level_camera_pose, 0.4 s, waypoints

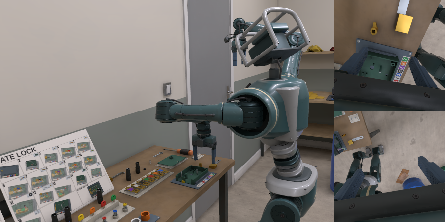R 398 91 1604, 0 100 0, 58 0 82, 110. L 156 534 1326, 0 100 0, 84 0 -55, 84. Base. Camera 595, -1 21 98, 100 5 0
R600523651500600500558500582110 L539633581500600500584500445084 B500500500

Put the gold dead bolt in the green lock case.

L552638594500600501585500447044
